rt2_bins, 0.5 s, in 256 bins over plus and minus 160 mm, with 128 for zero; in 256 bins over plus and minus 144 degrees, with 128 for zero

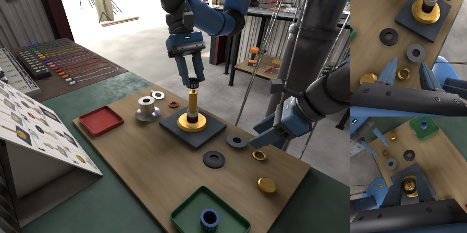R 505 -90 189, 20 54 -82, 94 -34 0, 35. L 466 110 79, 20 -54 -82, -94 -35 0, 52. Base. Camera 886 257 441, -53 -60 -60, -73 68 -3

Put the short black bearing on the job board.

0 144 66 120 128 128 128 183 134 85 152 128 128 128 113 128 128 128
